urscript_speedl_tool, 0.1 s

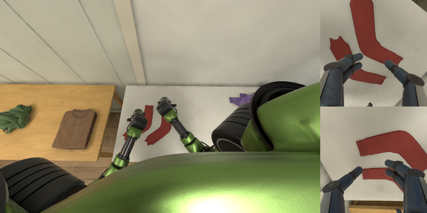R 28 780 360, -2 99 11, -8 11 -99, 50, tips 0 -34 145, 12 33 146, -12 33 147. L -143 788 272, -2 99 11, -31 -11 94, 49, tips 0 34 146, 12 -32 147, -12 -33 146. Base. Camera 955, 0 90 44, 100 0 0

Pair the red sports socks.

speedl(in_tool([0.017, -0.023, 0.041, -0.05, 0.03, 0.71]), a=5) # right
rq_move(166) # right
set_thumb([0.000, 0.000, 0.000]) # right
set_index([0.000, 0.000, 0.000]) # right
set_middle([0.000, 0.000, 0.000]) # right
speedl(in_tool([-0.018, -0.072, 0.040, 0.02, -0.01, -0.14]), a=5) # left
rq_move(165) # left
set_thumb([0.000, 0.000, 0.000]) # left
set_index([0.000, 0.000, 0.000]) # left
set_middle([0.000, 0.000, 0.000]) # left
set_base([0.000, 0.000, 0.00])
